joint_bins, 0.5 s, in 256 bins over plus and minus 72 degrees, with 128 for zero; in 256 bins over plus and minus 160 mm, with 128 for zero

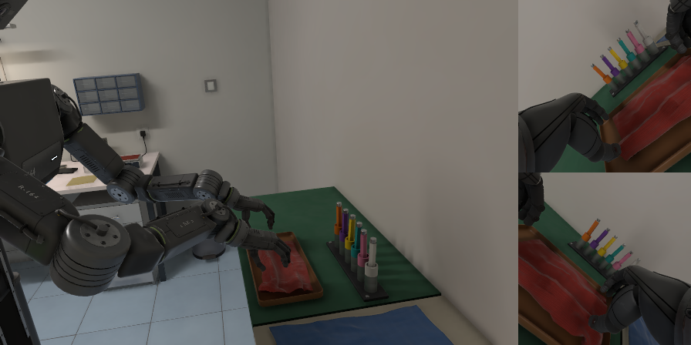R joints 53 25 -80 83 6 -57 77, 616 -75 71, 25 1 -97, 97 2 25, 40, tips 13 13 105, 18 66 105, 3 66 105, -10 66 102, -24 67 92. L joints 25 14 -35 86 -6 -57 41, 613 108 72, 25 1 -97, -97 -2 -25, 40, tips 13 -12 104, 18 -65 105, 3 -66 105, -11 -67 102, -23 -68 92. Torso joints 851. Base. Camera 515 -824 564, 10 94 -32, 99 -13 -7

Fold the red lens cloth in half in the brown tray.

127 123 128 118 137 131 123 126 128 128 128 128 128 128 128 128 128 128 128 128 128 128 128 130 125 127 118 134 128 126 127 128 128 128 128 128 128 128 128 128 128 128 128 128 128 128 128 128 128 128
